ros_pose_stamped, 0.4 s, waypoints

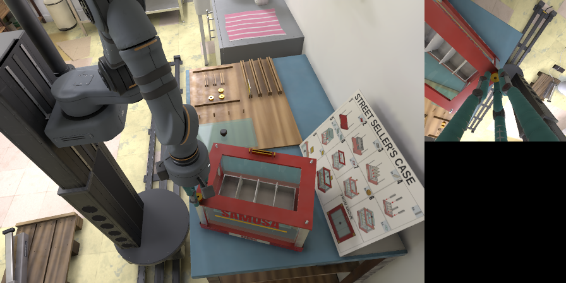R 361 -280 203, 0 1 -100, -34 -94 -1, 22. Base. Camera 439 -643 875, -3 63 -77, 99 -9 -10
pose: {position: {x: 0.3607, y: -0.2801, z: 0.2025}, orientation: {x: -0.985, y: 0.174, z: 0.002, w: 0.003}}
gripper: {position: 0.0223}
base: {forward: 0.0000, left: 0.0000, turn_left: 0.000}

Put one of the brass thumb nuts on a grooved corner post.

pose: {position: {x: 0.3615, y: -0.2796, z: 0.2006}, orientation: {x: -0.878, y: 0.479, z: 0.001, w: 0.004}}
gripper: {position: 0.0366}
